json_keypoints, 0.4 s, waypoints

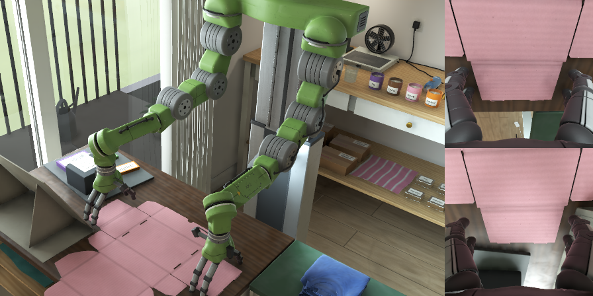R 607 -221 901, -3 0 -100, 100 0 -3, 126, tips 18 -86 140, 18 85 140, -18 85 140, -18 -85 140. L 608 229 888, -3 0 -100, -100 1 3, 126, tips 18 85 140, 18 -86 139, -18 -86 139, -18 85 140. Base. Camera 1496 873 1968, -69 -51 -51, -61 79 5
{"right": {"points": [610.6, -221.4, 1020.8, 533.5, -221.0, 903.4, 679.5, -221.6, 898.4], "thumb": [18.4, -85.7, 139.6], "index": [18.4, 85.3, 139.8], "middle": [-18.4, 85.3, 139.8], "ring": [-18.4, -85.3, 139.8]}, "left": {"points": [611.9, 229.2, 1007.8, 535.0, 229.0, 890.2, 681.1, 228.3, 885.6], "thumb": [18.4, 85.3, 139.5], "index": [18.4, -86.1, 139.5], "middle": [-18.4, -85.6, 139.2], "ring": [-18.4, 85.3, 140.0]}, "base": [0.0, 0.0, 0.000]}

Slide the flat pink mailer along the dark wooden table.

{"right": {"points": [608.8, -221.1, 1006.9, 531.6, -220.6, 889.5, 677.6, -221.3, 884.4], "thumb": [18.4, -85.8, 139.5], "index": [18.4, 85.6, 139.7], "middle": [-18.4, 85.6, 139.7], "ring": [-18.4, -85.6, 139.7]}, "left": {"points": [604.1, 229.9, 1004.3, 526.4, 230.4, 887.3, 672.3, 229.7, 881.5], "thumb": [18.4, 85.4, 139.0], "index": [18.4, -85.3, 139.5], "middle": [-18.4, -85.3, 139.5], "ring": [-18.4, 85.7, 139.5]}}
